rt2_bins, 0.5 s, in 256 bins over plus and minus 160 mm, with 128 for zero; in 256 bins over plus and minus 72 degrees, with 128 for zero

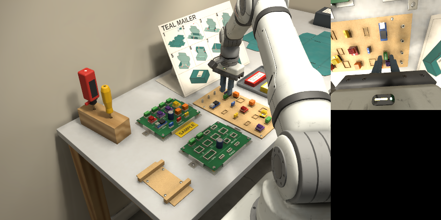R 557 -465 41, 0 0 -100, 100 0 0, 21. Base. Camera -37 409 715, 59 -55 -59, -70 -71 -4

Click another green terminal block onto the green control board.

0 128 128 112 128 128 128 207 128 128 128
